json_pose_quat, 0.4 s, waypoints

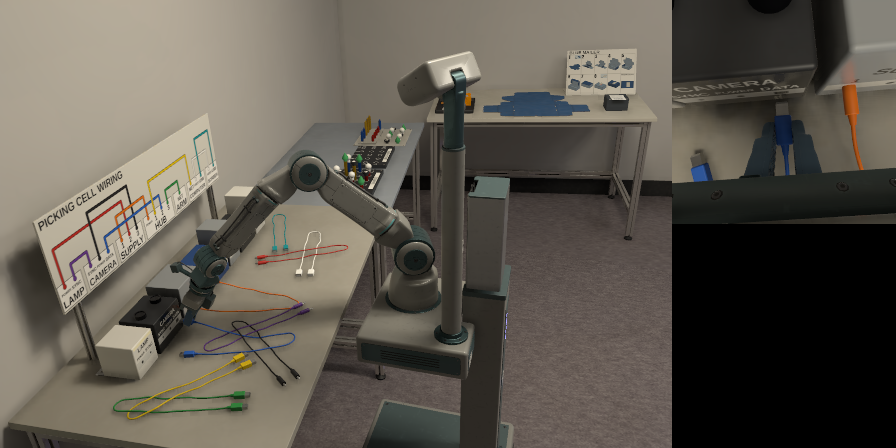R 641 290 49, 46 4 -89, 9 -100 1, 15. Base. Camera -282 1405 980, 34 -83 -44, -94 -34 -8
{"arm": {"position": [0.641, 0.290, 0.049], "rotation": [0.007, -0.971, -0.045, -0.236], "gripper": 0.015}, "base": [0.000, 0.000, 0.000]}

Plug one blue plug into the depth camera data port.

{"arm": {"position": [0.648, 0.291, 0.049], "rotation": [0.008, -0.970, -0.047, -0.238], "gripper": 0.000}}
